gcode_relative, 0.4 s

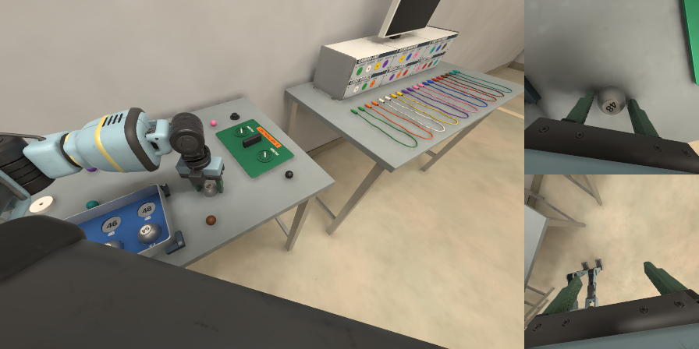R 409 -402 1151, 0 0 -100, 0 -100 0, 110. L 455 254 837, 0 0 -100, 17 -99 0, 60. Base. Camera 194 19 1287, 61 15 -78, 25 -97 0

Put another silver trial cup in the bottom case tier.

T2 G91 G1 X0.0 Y0.0 Z0.0 A0.0 B0.0 C0.0 S20.5
